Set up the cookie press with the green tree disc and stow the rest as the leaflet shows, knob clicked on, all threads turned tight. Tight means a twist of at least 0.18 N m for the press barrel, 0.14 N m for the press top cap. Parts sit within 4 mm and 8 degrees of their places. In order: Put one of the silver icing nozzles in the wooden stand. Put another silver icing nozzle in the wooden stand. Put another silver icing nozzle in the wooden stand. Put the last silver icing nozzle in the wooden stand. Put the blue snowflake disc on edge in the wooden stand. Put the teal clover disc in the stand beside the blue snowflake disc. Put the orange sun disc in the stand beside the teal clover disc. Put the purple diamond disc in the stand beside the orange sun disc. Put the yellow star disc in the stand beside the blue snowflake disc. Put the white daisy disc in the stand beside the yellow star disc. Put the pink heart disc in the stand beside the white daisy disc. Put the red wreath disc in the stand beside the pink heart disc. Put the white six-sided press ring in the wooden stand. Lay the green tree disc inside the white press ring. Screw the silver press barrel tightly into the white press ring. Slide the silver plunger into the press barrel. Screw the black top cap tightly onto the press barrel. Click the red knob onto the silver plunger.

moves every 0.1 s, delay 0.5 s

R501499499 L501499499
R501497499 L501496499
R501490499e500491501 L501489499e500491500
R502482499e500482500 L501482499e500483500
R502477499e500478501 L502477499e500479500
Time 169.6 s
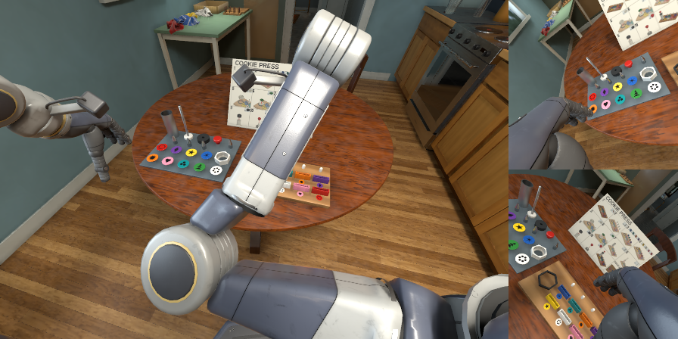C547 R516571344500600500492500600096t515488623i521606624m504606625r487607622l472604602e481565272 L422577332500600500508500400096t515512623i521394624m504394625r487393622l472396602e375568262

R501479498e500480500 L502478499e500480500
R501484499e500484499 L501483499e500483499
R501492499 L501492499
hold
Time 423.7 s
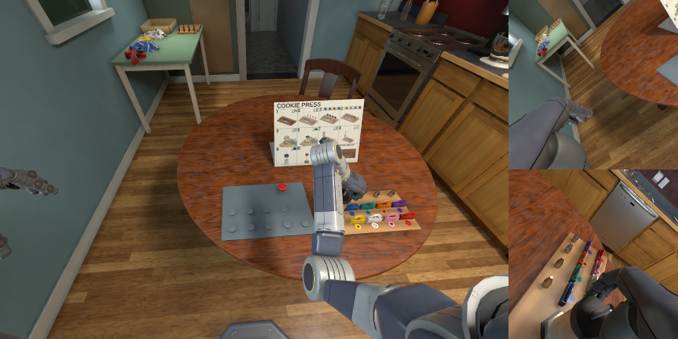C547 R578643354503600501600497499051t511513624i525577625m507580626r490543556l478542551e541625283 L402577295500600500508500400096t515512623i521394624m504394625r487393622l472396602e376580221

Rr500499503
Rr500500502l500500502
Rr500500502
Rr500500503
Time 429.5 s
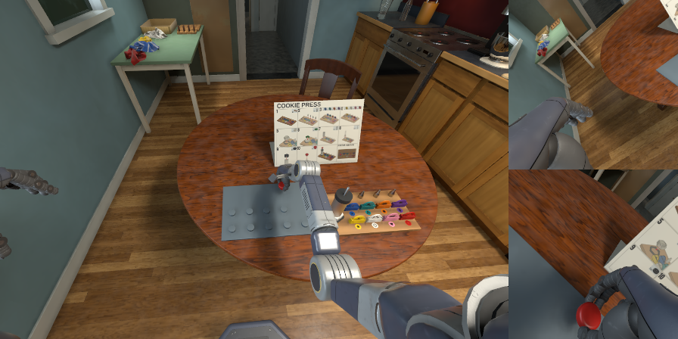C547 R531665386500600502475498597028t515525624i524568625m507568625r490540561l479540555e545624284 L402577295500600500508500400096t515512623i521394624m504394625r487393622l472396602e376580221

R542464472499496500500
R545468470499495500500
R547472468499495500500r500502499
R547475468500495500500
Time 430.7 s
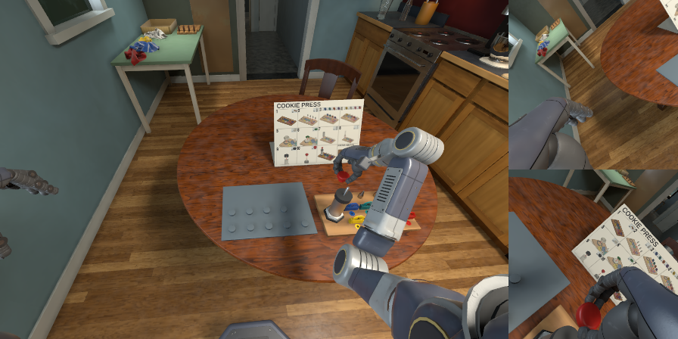C547 R575621356500600502460498592028t515525624i524568625m507568625r490543555l478542551e561622286 L402577295500600500508500400096t515512623i521394624m504394625r487393622l472396602e375580221

R501505499
R502510498
R502510498
R501508499
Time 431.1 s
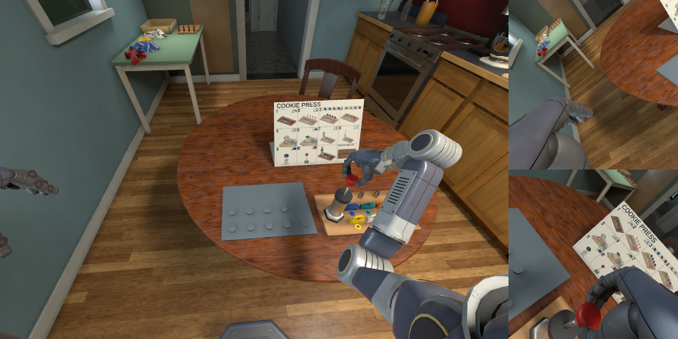C547 R578621354500600501459499591028t515525624i524568625m507568625r490543555l478542551e561622286 L402577295500600500508500400096t515512623i521394624m504394625r487393622l472396602e375580221

R500507499
R500505499
R500505499
R501506499
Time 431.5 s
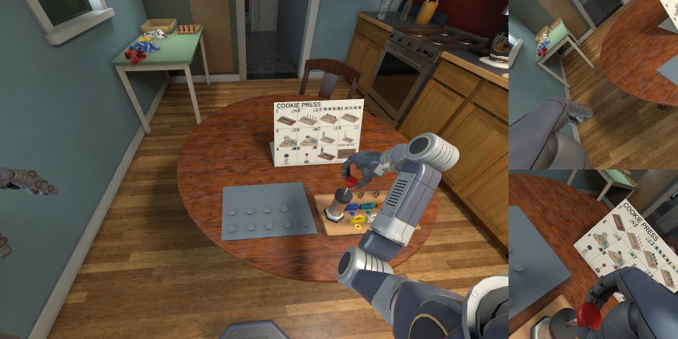C547 R578624354500600501459499591028t515525624i524568625m507568625r490543555l478542551e561624284 L402577295500600500508500400096t515512623i521394624m504394625r487393622l472396602e375580221

R501504499
hold
hold
R500502499
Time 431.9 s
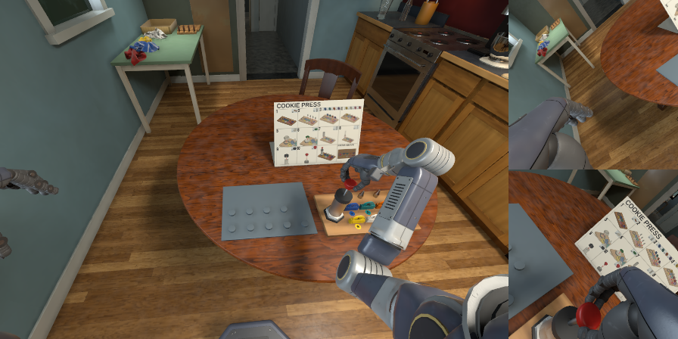C547 R578627354500600501459499591028t515525624i524568625m507568625r490543555l478542551e560625283 L402577295500600500508500400096t515512623i521394624m504394625r487393622l472396602e375580221

R500506499
R501507499
R501509499500499500500
R501510499
R501511499499500500500
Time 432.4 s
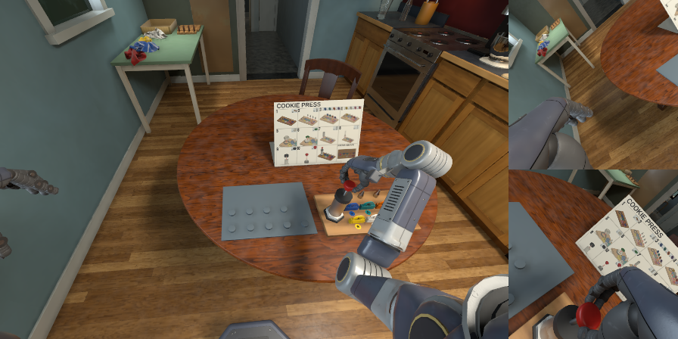C547 R578628354500600501459499591028t515525624i524568625m507568625r490543555l478542551e560625282 L402577295500600500508500400096t515512623i521394624m504394625r487393622l472396602e375580221

R501512499
R501510499
R501505499
R502501499
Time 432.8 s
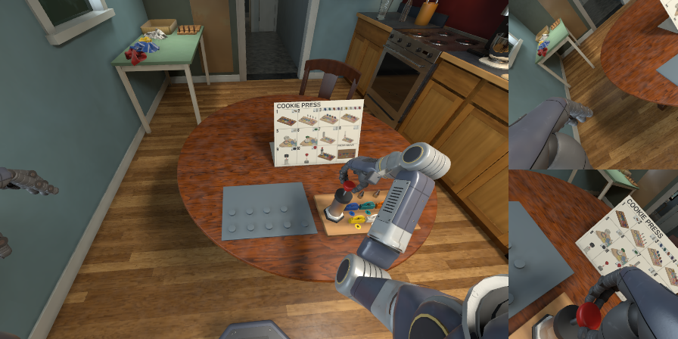C547 R578629355500600502459498591028t515524624i524568625m507568625r490543555l478542551e560626282 L402577296500600500508500400096t515512623i521394624m504394625r487393622l472396602e376581222

R502500499
R501501499
hold
hold
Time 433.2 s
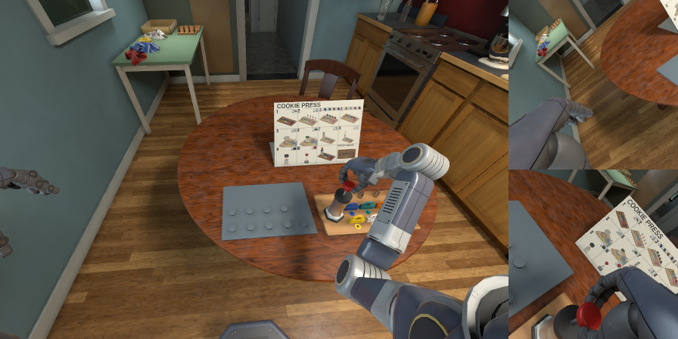C547 R578630355501600502459498591028t515525624i524568625m507568625r490543555l478542551e560626282 L402577296500600500508500400096t515512623i521394624m504394625r487393622l472396602e376581222

Rt502527491i498486496m499486495
Rt501513497i499493499m500494498
Rt500499500i500501500m500501500
Rt500498500i500502500m500502500
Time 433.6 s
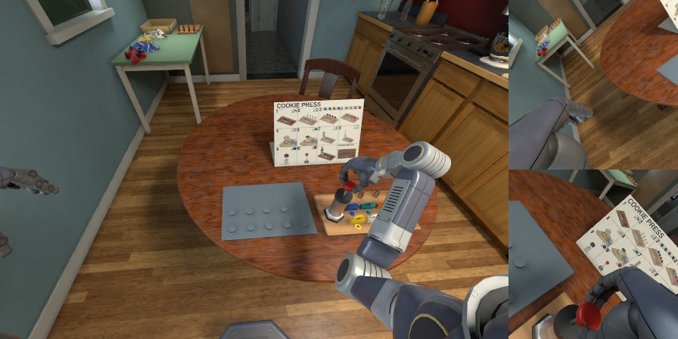C547 R578629354500600501459499591028t515525624i524568625m507568625r490543555l478542551e560625281 L402577295500600500508500400096t515512623i521394624m504394625r487393622l472396602e375580221

Rt500498500i500503500m500503500
Rt500497500i500504500m500503500
Rt500491500i500509500m500509500r500499502l500499501
Rt500490500i500509500m500510500r500498506l501498505
Rt500493500r500498504l500499504
Rr500497504l501498504
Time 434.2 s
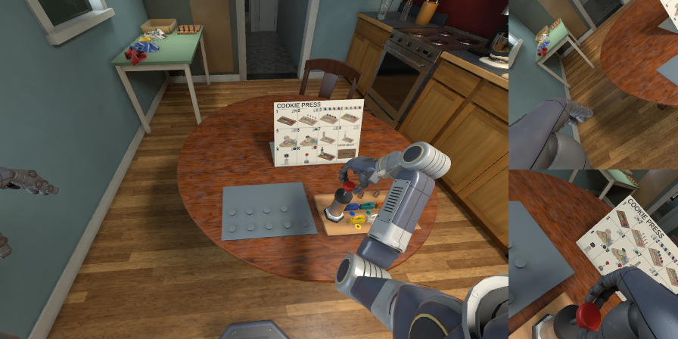C547 R578629354500600501459499591033t515522624i524570625m506570625r490543555l478542551e560626281 L402577295500600500508500400096t515512623i521394624m504394625r487393622l472396602e376580221

Rr500498504l500499504
Rl501500504
R501499499
R501492499t500501500r500500502
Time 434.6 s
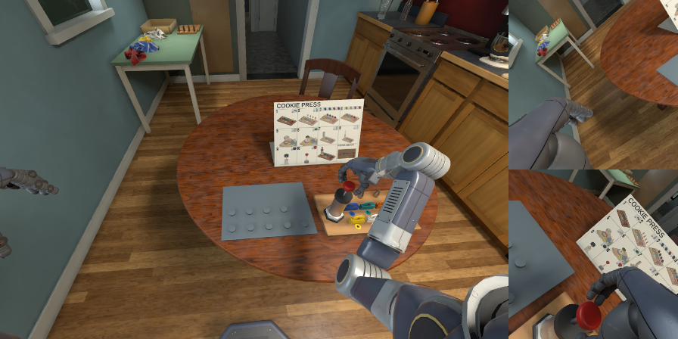C547 R578630354500600501459499591051t515513624i524579625m507580625r490542559l478540554e560626281 L402577295500600500508500400096t515512623i521394624m504394625r487393622l472396602e375580221

R501482499l500500501
R507471494r500501501
R517463486r500501501
R524467481
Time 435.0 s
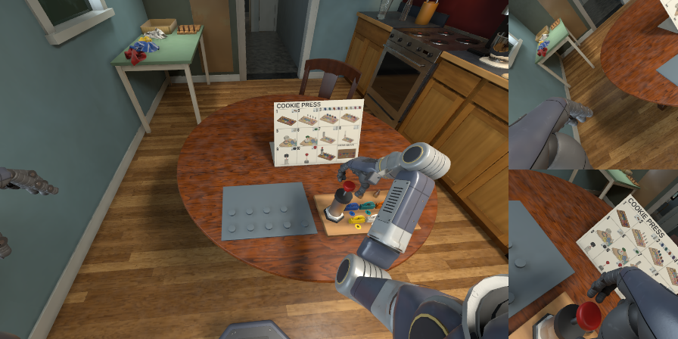C547 R578630354500600501459499591054t515512624i524581625m507582625r490539564l479539559e560626281 L402577295500600500508500400096t515512623i521394624m504394625r487393622l472396602e375580221

R527477480e526491503
R528484479e542495487
R532487475e553495474
R540487469e556492466
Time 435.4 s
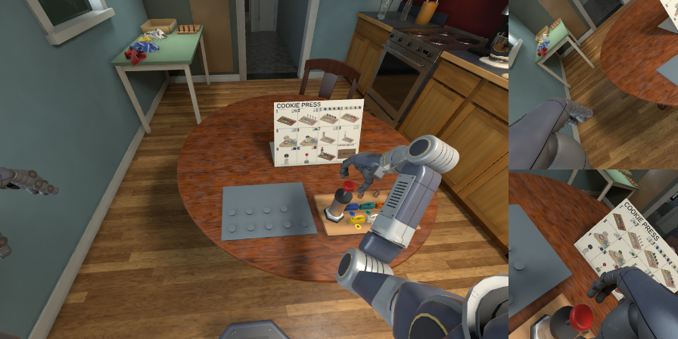C547 R580620352500600501459499591054t515512624i524581625m507582625r490540565l479539560e564621287 L402577295500600500508500400096t515512623i521394624m504394625r487393622l472396602e376580221

R544488466e551488464
R542490467e540488466
R535493473e529489473
R524495481e518492482
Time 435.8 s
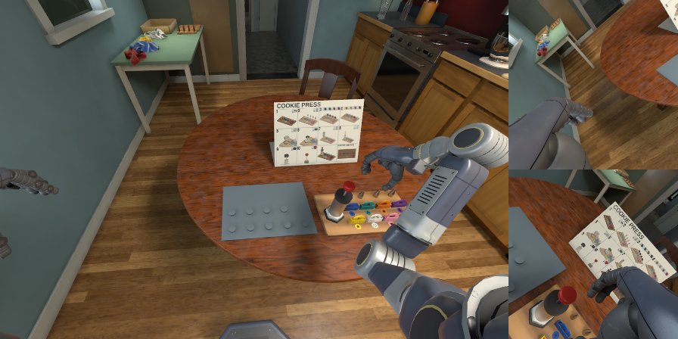C547 R592610344501600501459499591054t515512624i524581625m507582625r490540566l479539560e580618282 L402577295500600500508500400096t515512623i521394624m504394625r487393622l472396602e376580221

R514497489e510495490
hold
hold
R500499499
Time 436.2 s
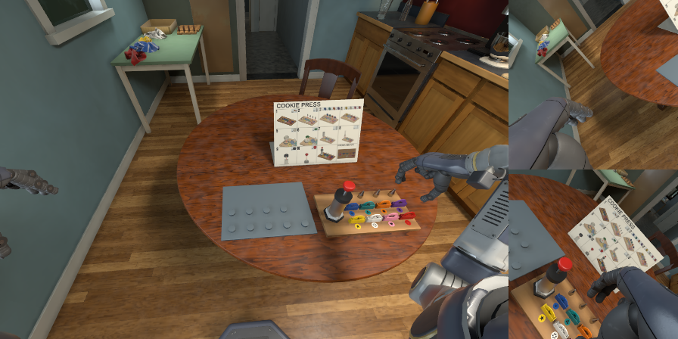C547 R610606330500600501459499591054t515512624i524581625m507582625r490540566l479539560e598614268 L401577295500600500508500400096t515512623i521394624m504394625r487393622l472396602e375580222

hold
hold
hold
hold
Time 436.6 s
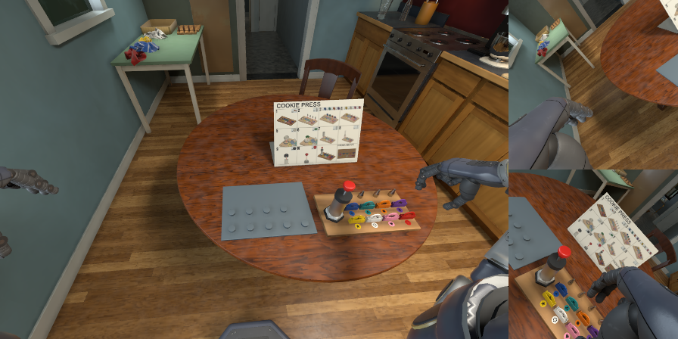C547 R615605326500600501459499591054t515512624i524581625m507582625r490540566l479539560e600612265 L401577295500600500508500400096t515512623i521394624m504394625r487393622l472396602e375580222

hold
hold
hold
hold
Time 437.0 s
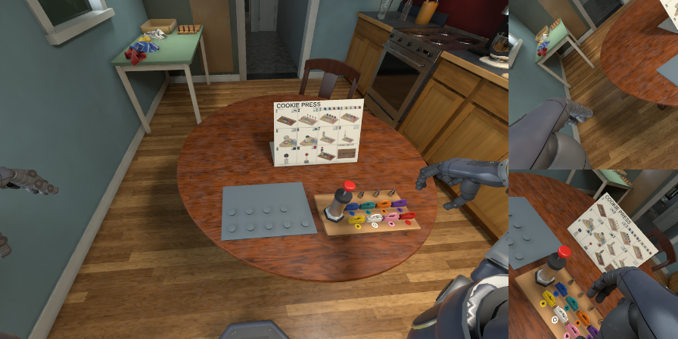C547 R615605326500600501459499591054t515512624i524581625m507582625r490540566l479539560e600612265 L401577295500600500508500400096t515512623i521394624m504394625r487393622l472396602e375580222

hold
hold
hold
hold
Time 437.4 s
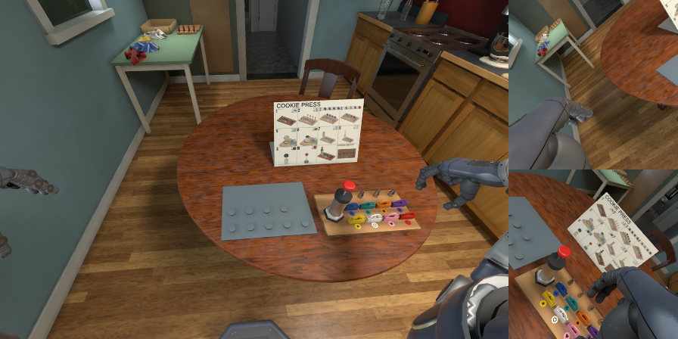C547 R615605326500600501459499591054t515512624i524581625m507582625r490540566l479539560e600612265 L401577295500600500508500400096t515512623i521394624m504394625r487393622l472396602e375580222

done
